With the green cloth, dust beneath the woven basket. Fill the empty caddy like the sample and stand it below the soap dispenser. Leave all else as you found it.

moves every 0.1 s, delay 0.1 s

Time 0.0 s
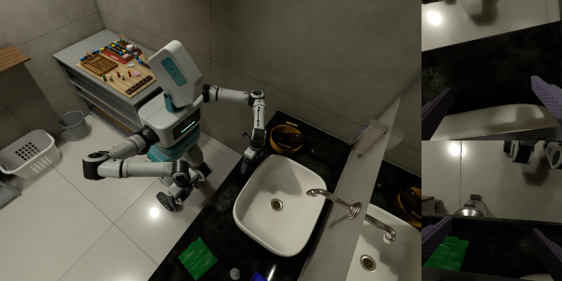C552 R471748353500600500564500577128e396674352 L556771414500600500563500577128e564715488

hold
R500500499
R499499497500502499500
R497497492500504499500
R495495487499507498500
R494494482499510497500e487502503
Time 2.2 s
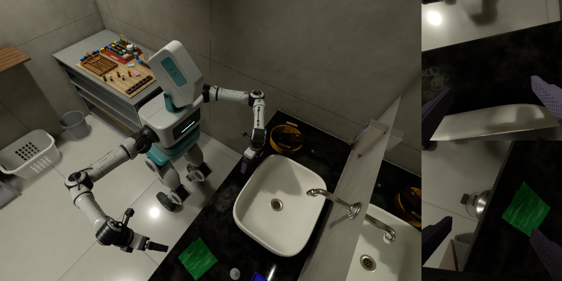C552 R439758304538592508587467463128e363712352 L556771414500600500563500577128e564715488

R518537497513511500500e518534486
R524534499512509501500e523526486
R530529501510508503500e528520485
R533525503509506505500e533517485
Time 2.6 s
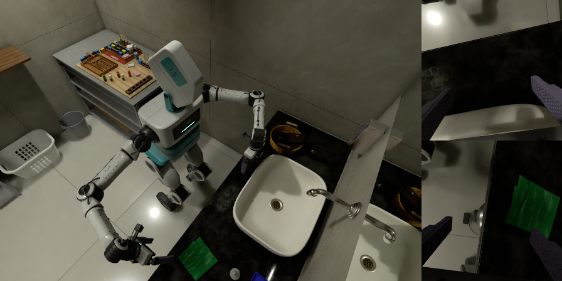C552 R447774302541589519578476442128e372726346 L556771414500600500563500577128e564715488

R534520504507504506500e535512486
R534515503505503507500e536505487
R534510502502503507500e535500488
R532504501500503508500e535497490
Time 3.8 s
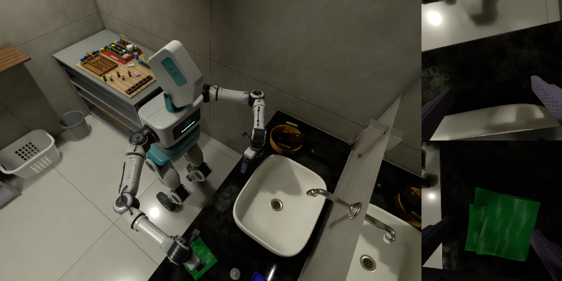C552 R482779300513598516570502429128e414722335 L556771414500600500563500577128e564715488

R506489493495502504500e511489502
R504491494496502503500e510491501
R503493496497501502500
R502495498
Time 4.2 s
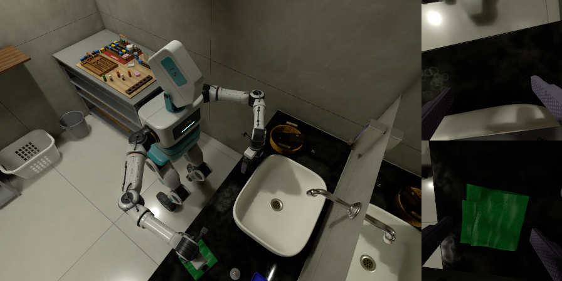C552 R485774297507599508568501426128e420716336 L556771414500600500563500577128e564715488

R501498499499500500500
hold
hold
R499508500499501501486
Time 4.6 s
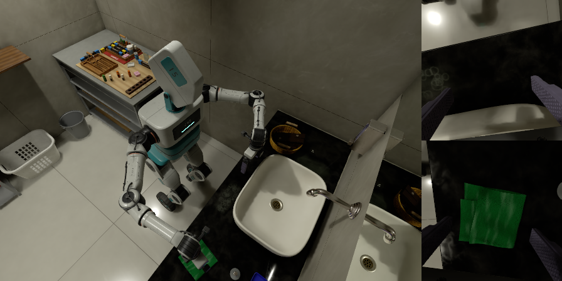C552 R486772297506600506567500426128e421715336 L556771414500600500563500577128e564715488

R499519500498502503460
R500534500497503504460
R500544501496504504460
R499540500497503503463
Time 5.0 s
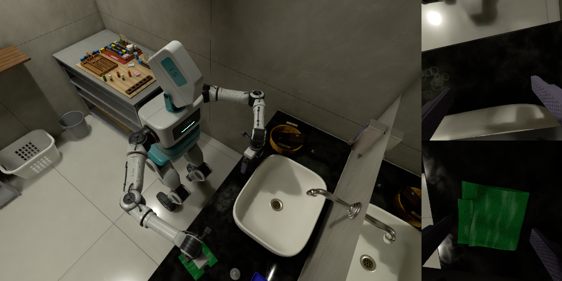C552 R485781297503600503565500424122e421718336 L556771414500600500563500577128e564715488

R499530500
R500520500
R500514500
R500507500
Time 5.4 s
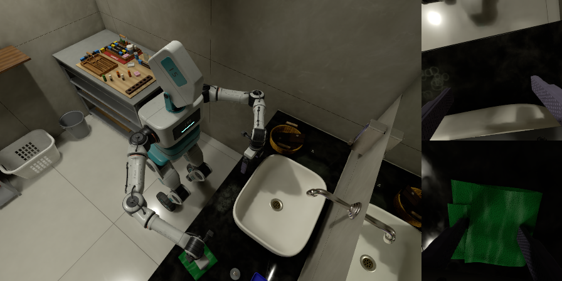C552 R485795297500600500563500423085e421724336 L556771414500600500564500577128e564715488

hold
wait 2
R499505501501500501490
R499505501501500501490
R500505500501500501490
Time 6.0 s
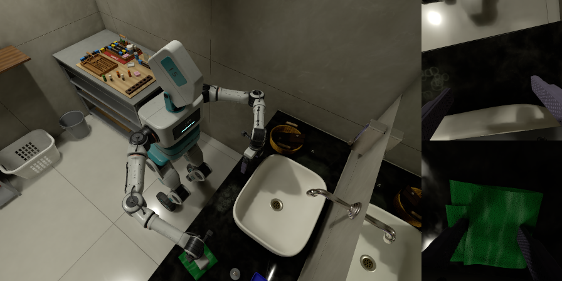C552 R485795297501600499563499422085e421724336 L556771415500600500563500577128e564715488

hold
hold
R498504501501500501493
hold
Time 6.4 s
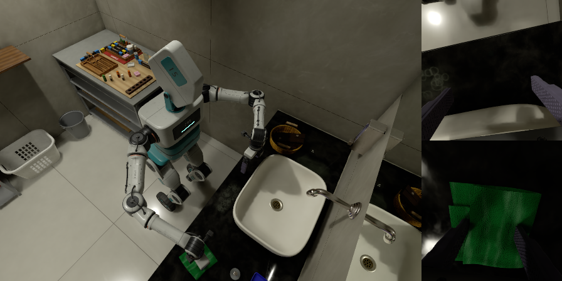C552 R486795296501600499563499422075e421724336 L556771415500600500563500577128e564715488

R498505501501499501493
hold
hold
R498504501501500501490
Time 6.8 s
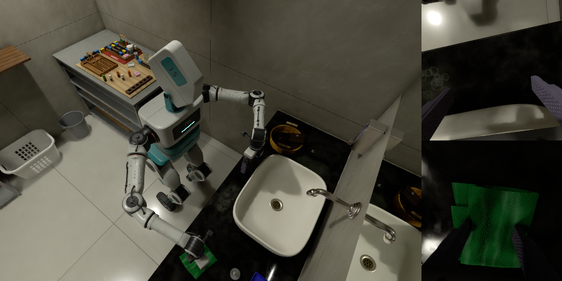C552 R486795296501600499563498423068e421724336 L556771415500600500563500577128e564715488

R498504501501500501490
R498504501502500501495
hold
R498504501501500502500
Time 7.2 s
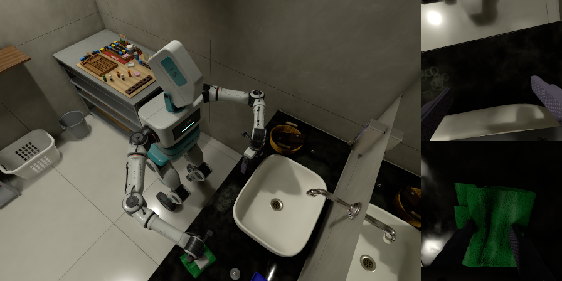C552 R486795296501600499563499423059e421724336 L556771415500600500563500577128e564715488

hold
R499504501501500501500
R499504501501500501490
R498504501501500501490
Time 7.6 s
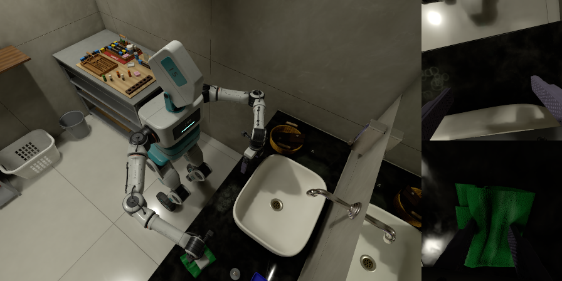C552 R486795296501600499563499423045e421724336 L556771415500600500563500577128e564715488

R498504501501500501494
hold
R498504501501500501490
R498504501501500501490
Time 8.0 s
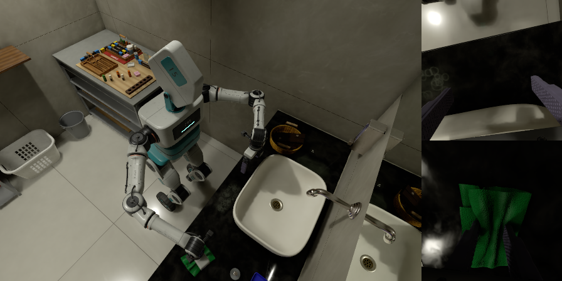C552 R486795296501600499563499422030e421724336 L556771415500600500563500577128e564715488

R498504501501500501494
hold
R499504501501500501490
R499504501501500501490
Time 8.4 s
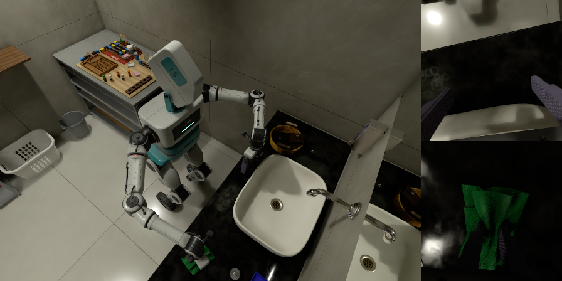C552 R486795296501600499563499422017e421724336 L556771415500600500563500577128e564715488

R499504501501500501492
R499504501501500501492
R499504501501499501493
R499504501501499500493
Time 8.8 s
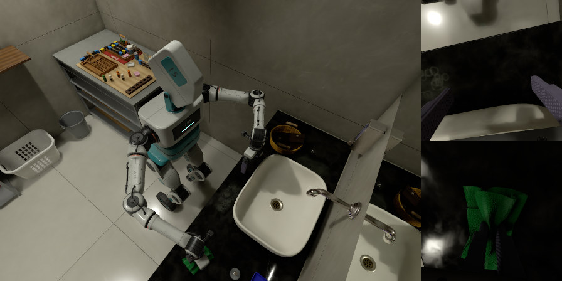C552 R486795296500600499563499422014e421724336 L556771415500600500563500577128e564715488

R499504501501500500493
hold
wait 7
R499502501 L500499500
R499497501e501492500 L500493500e500493500
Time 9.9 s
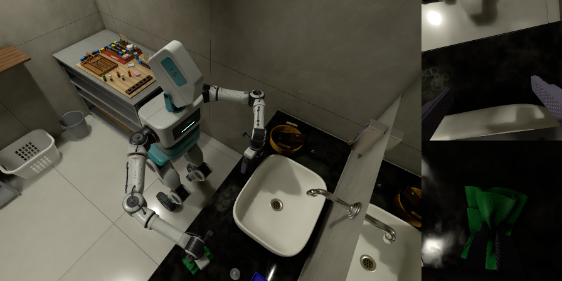C552 R486795296501600499563499423013e421724336 L556771415500600500563500577128e564715488

R499488501e500484500 L500484499e500485500
R499478500e500479500 L500477499e500479499
R500474500e500477500 L500475500e500477500
R500475500e500477500 L500476500e500477500
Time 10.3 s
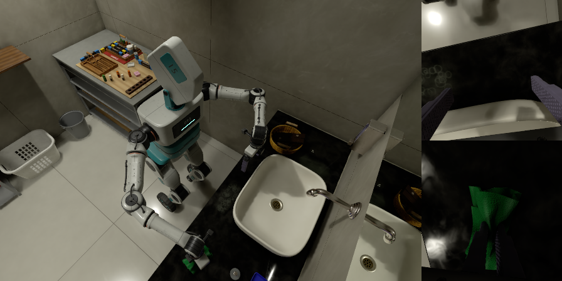C552 R485790297500600500564500423013e421718336 L556765414500600500564500577128e563709488

R500477500e500478500 L500478500e500478500
R500480500e500478500 L500480500e500479500
R500481500e500480500 L500481500e500480500
R500485500e501482500 L500485500e500483501
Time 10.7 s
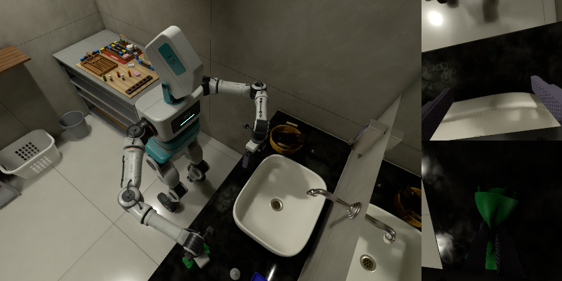C552 R485779297500600500564500423013e421708336 L556754414500600500563500577128e563699488

R500492500e501488500 L500493500e500488500
Le500495500
hold
hold
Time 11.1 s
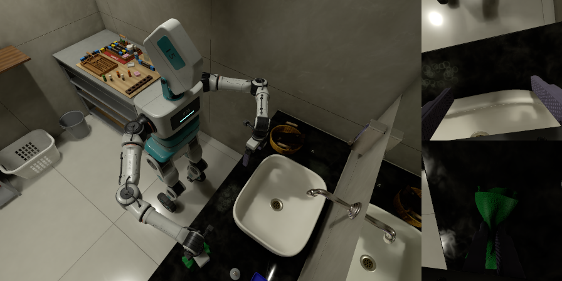C552 R485775297500600500564500423013e421703336 L556751414500600500563500577128e563694488

hold
hold
R500493500 L496499496500500500489
R500483501 L491499493500500500472
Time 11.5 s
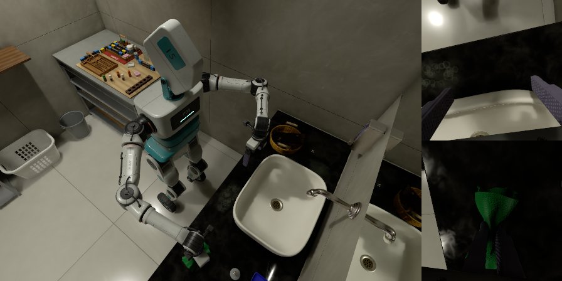C552 R485775297500600500564500423013e421703336 L556751414500600500563500577128e563694488

R499468502500501500500 L487500490
R496457505500503500500 L484500488500500500462
R491453513500507499500 L484500487
R485455522500512498500 L484500487500500500483
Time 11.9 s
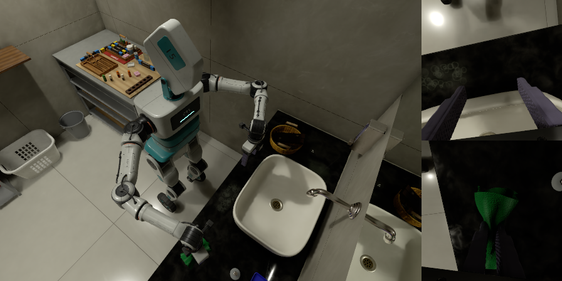C552 R484760298501600500561499421013e419698335 L549750409500600500563500577084e562693484

R478463531499517497500 L484500487
R473474538499520496500 L484500488500500500489
R470484542499522495500 L486500489
R469492544498524496500 L489499491
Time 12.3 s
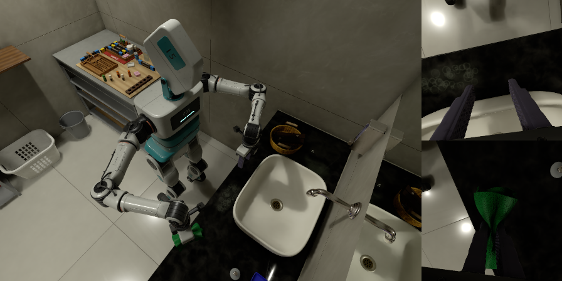C552 R474745313506600496539494408013e402694336 L543751404500600501563500577056e560693477

R470497543498524496500 L494499495
R472500539499521497500
R479500529499516498500
R487501518500511499500
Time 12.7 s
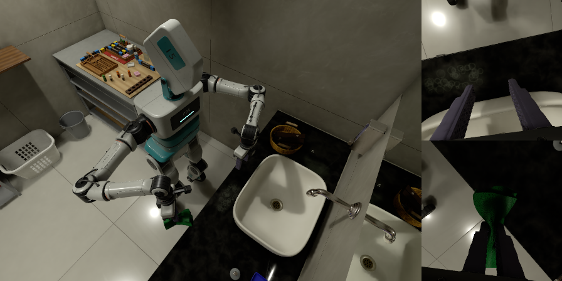C552 R462744330510599489507488401012e383695340 L540750402500600500563500577056e559693474

R494501508
hold
R500500500500501500500
hold
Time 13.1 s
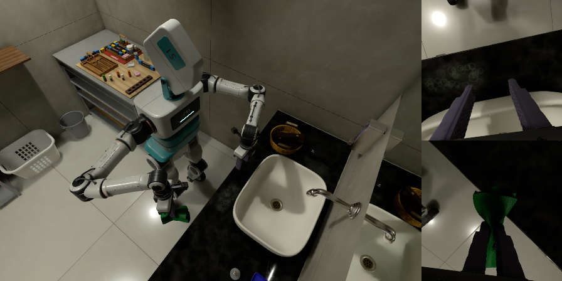C552 R459744333510599488500488401012e380696342 L540750402500600500563500577056e559693474

hold
hold
L500501499499501500500
L500501495498502499500
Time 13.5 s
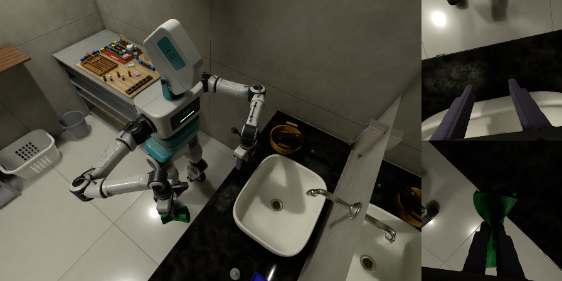C552 R459744333510599488500488401012e380696342 L540750402500600500563500577056e559693474

L499501489496504498500
L498502482494507496500e498496496
L497502476492510495500e497494494
L495501470490512494500e496496492
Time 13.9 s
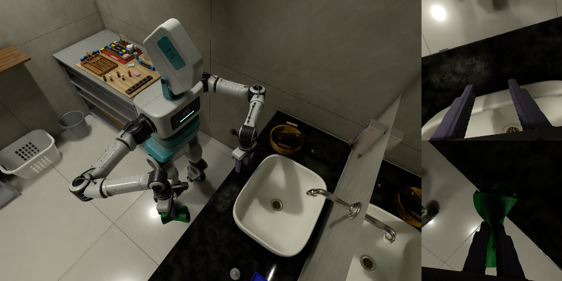C552 R459744333510599488500488401012e380696342 L540751396504600493570502572056e558693473

R500501500 L493500464488515492500e495496491
L490498458486519490500e494494490
L485495453484522489500e493496488
L480493450483525487500e492495487
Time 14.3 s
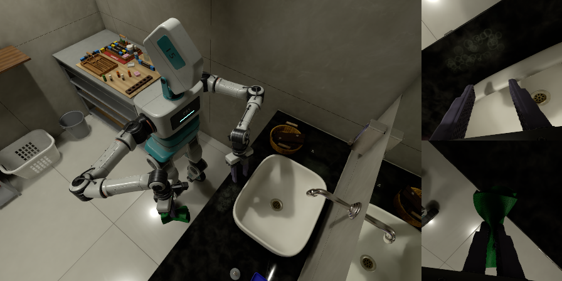C552 R459744333510599488500488401012e380695342 L536751379512595472586504551056e556691469

L474490447482528485500e491494487
L467488446480530485500e490494486
L459489448479530485500e489499484
L451490451478530485500e489500485
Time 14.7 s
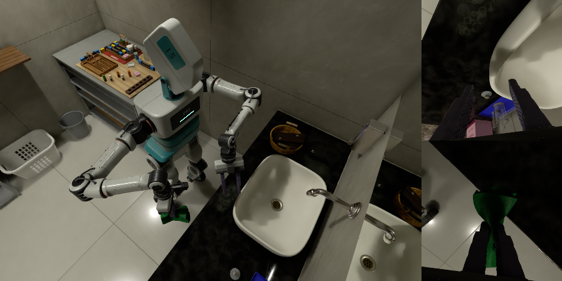C552 R459744333510599488500488401012e380695342 L523746356513580442599492511056e551688462

L443494457478530487500e489504485
L437496465478530489500e489507485
L435497475479530491500e490508487
L438496484481530492500e491507489
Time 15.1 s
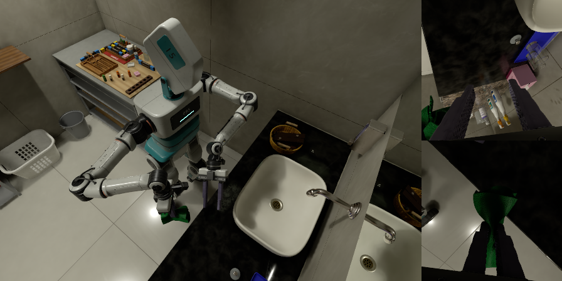C552 R459744333510599488500488401012e380695342 L498744339494556417591470473056e546689455

L444494491483530492500e493505492
L453493498484531490500e495503494
L461497505486531488500e496500496
L469503513489531486500
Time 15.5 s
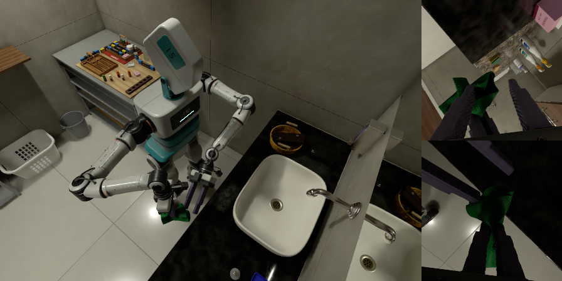C552 R459744333510599488500488401012e380695342 L475741336461538416565447446056e542691451

L474510520494530485500
L481513525499528486500e497494498
L488515529505525487500e497494498
L498519531511520487500e497491499
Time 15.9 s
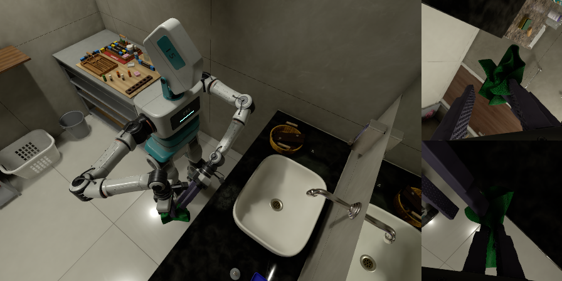C552 R459744333510599488500488401012e380695342 L464746345437544436525434429056e541689450

L508518529514515486500e496489499
L519517526516509485500e495488498
L529516523517504483500e495487499
L537514520517500481500e495488499
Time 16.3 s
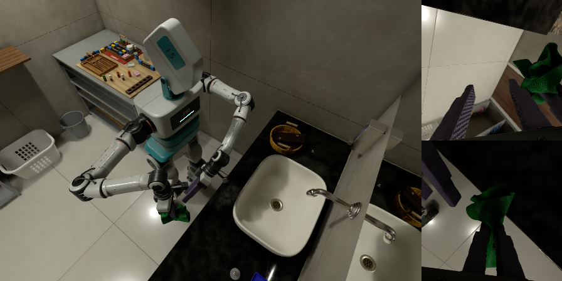C552 R459744333510599488500488401012e380695342 L470754358439569461497449414056e539684449

L544513517516497480500e495490499
L548509514514494480500e496491499
L548504511512491481500e496491499
L547501509510490482500e496493499
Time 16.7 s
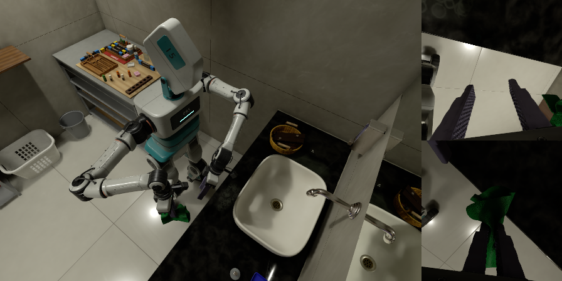C552 R459744333510599488500488401012e380695342 L490758364465591476491472404056e538680449

L543498508508490483500e496494499
L538495507506491485500e496492500
L532494505504492487500e497494500
L526495504503493490500e498497499
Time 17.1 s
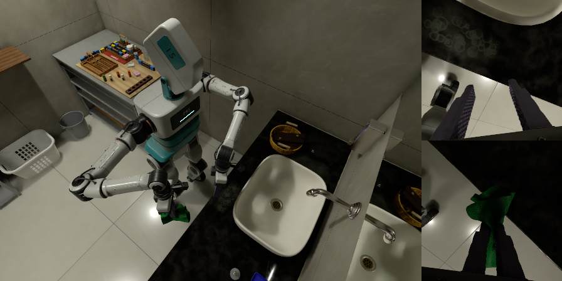C552 R459744333510599488500488401012e380695342 L508757368491598483500483401056e536677449

L519495503502494493500e498498498
L511497502502497496500
L504499501501499498500
hold
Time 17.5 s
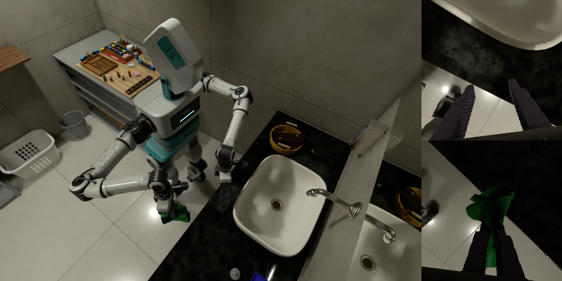C552 R459744333510599488500488401012e380695342 L515755369500599486506486401056e536676449

hold
B500500501
B500500509
B500500522
R501500501 L501500501 B500500536
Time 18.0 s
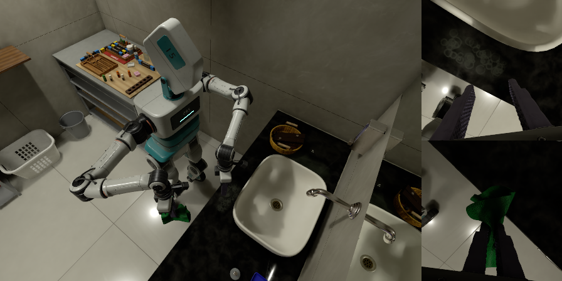C552 R461744333510599488501488401012e381695341 L516755369501599486507486401056e536675450

R502500501 B501500549
B501500559
L501500500 B501500567
R501499500500499500500 B500500571
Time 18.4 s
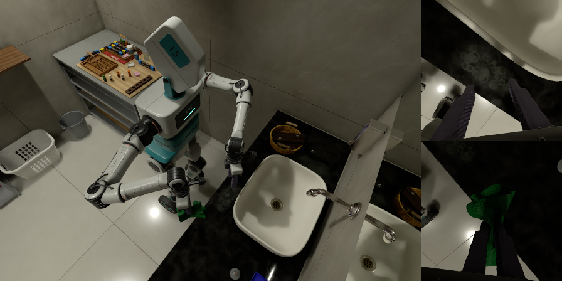C552 R480744338512599490514488402012e400695334 L529755381503599487521486403056e537675464

B500500571
R500500501 L500500501 B501500568
B501500563
B501500555
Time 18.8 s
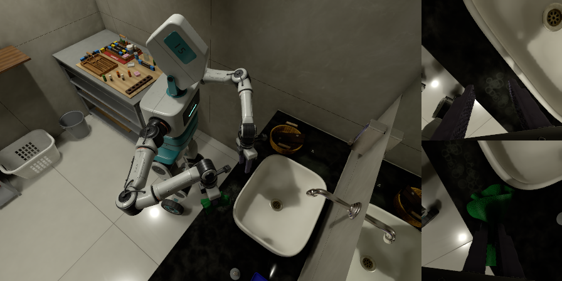C552 R507744349513599492536488407012e430695328 L546755403506599487541486410056e536675485

B500500544
R499499499 L499500499 B500500531
B500500516
R499500499 L499500498 B503500508
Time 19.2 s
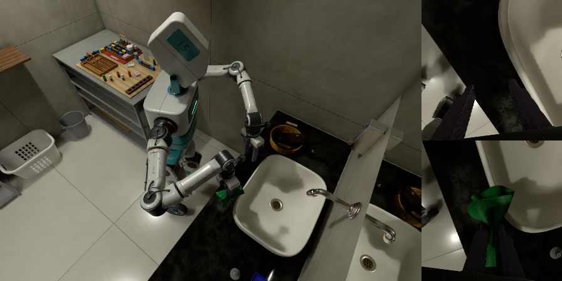C552 R523744360514599494548488413012e450695328 L554755418507599488553486417056e533675498

B509500514
B519501529
L503501502 B528501544
B536502556
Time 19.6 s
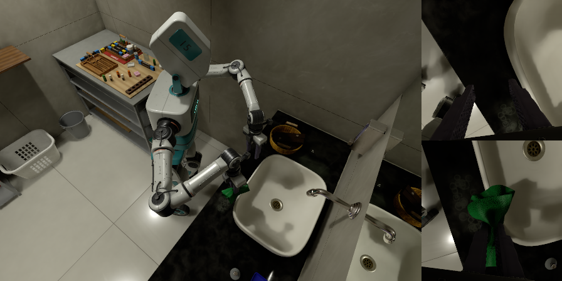C552 R532744363515599495553488416012e460695328 L560755423508599489558486419056e535675502

R502500501 B541502564
R501500501 B543503569
B543503569
B541503565
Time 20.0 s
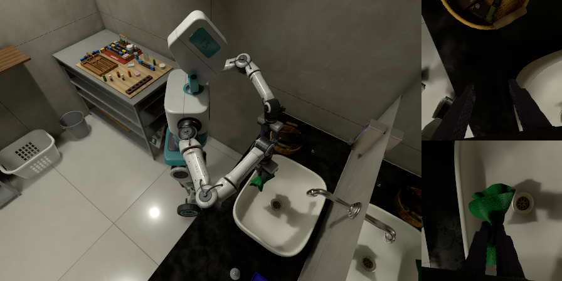C552 R568744381515599498568488427012e504695333 L584755445510599491572486432056e544675518

B536502558
R499499500500499499500 B529501548
B521501534
R499499499 B512500519
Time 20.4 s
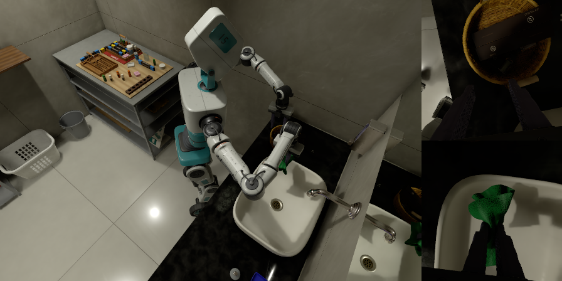C552 R597744404515599500580488441012e543695345 L602755470511599492583486446056e549675534

R499500498 L499499499
R498500497 L499499498
hold
hold
